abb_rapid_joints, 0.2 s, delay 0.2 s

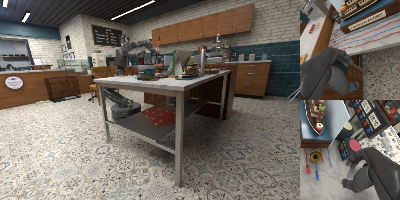R joints 129 72 -103 114 81 -74 43, 484 -328 1010, 0 0 -100, 100 0 0, 36, tips 15 21 125, 24 72 125, 6 72 125, -10 40 66, -21 39 60. L joints 100 68 -80 124 75 -70 39, 460 230 952, 0 0 -100, -94 34 0, 48, tips 15 -15 125, 24 -78 126, 6 -78 126, -9 -40 66, -21 -39 59. Torso joints 209. Base. Camera 258 -2188 934, 7 96 -27, 100 -9 -4
T_ROB_R: MoveAbsJ [128.8,72.4,-103.4,114.2,80.8,-73.9,43.3], vmax, fine, tool0;
T_ROB_R: g_MoveTo 36.0;
T_ROB_R: Set_thumb [14.8,21.1,124.5];
T_ROB_R: Set_index [23.6,72.1,125.3];
T_ROB_R: Set_middle [6.1,72.1,125.4];
T_ROB_R: Set_ring [-10.0,40.2,66.0];
T_ROB_R: Set_little [-21.0,38.7,59.8];
T_ROB_L: MoveAbsJ [99.8,67.5,-79.7,124.1,75.0,-70.4,39.4], vmax, fine, tool0;
T_ROB_L: g_MoveTo 48.3;
T_ROB_L: Set_thumb [14.8,-15.0,124.5];
T_ROB_L: Set_index [23.8,-78.3,125.6];
T_ROB_L: Set_middle [6.1,-78.2,125.7];
T_ROB_L: Set_ring [-9.4,-40.2,66.1];
T_ROB_L: Set_little [-21.4,-38.6,59.1];
Set_torso [208.7];
Set_base [0.0,0.0,0.0];

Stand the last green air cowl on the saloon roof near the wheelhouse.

T_ROB_R: MoveAbsJ [129.3,72.4,-103.1,115.1,80.8,-74.6,44.0], vmax, fine, tool0;
T_ROB_R: g_MoveTo 36.1;
T_ROB_R: Set_thumb [14.9,20.4,124.5];
T_ROB_R: Set_index [23.6,71.4,125.2];
T_ROB_R: Set_middle [6.1,72.2,125.3];
T_ROB_R: Set_ring [-10.0,40.2,66.2];
T_ROB_R: Set_little [-21.0,38.8,59.3];
T_ROB_L: MoveAbsJ [99.9,68.6,-79.5,124.8,75.3,-70.2,39.1], vmax, fine, tool0;
T_ROB_L: Set_thumb [14.8,-14.7,124.5];
T_ROB_L: Set_ring [-9.5,-40.3,65.5];
T_ROB_L: Set_little [-21.3,-38.6,59.2];
Set_base [65.3,-57.1,-0.1];
